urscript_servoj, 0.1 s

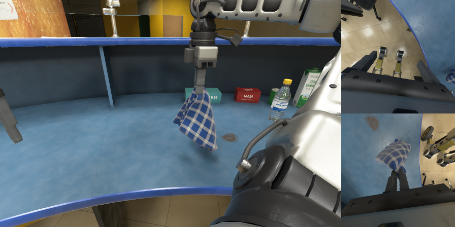R joints 23 129 -16 100 -53 94 -43, 283 -484 261, 0 0 -100, -66 75 0, 8. L joints 126 5 -95 75 -55 97 -109, 403 -32 272, 0 0 -100, 0 -100 0, 110. Torso joints 256. Camera 93 -75 408, 52 -72 -46, -81 -58 0
servoj([0.3936, 2.2537, -0.2748, 1.7381, -0.9217, 1.6462, -0.7569]) # right
rq_move(236) # right
servoj([2.1940, 0.0951, -1.6597, 1.3170, -0.9619, 1.7004, -1.9066]) # left
rq_move(0) # left
set_torso([0.256])

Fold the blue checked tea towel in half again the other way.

servoj([0.5208, 2.2659, -0.3920, 1.8527, -0.9397, 1.6158, -0.7385]) # right
rq_move(243) # right
servoj([2.1941, 0.0949, -1.6597, 1.3160, -0.9620, 1.7010, -1.9073]) # left
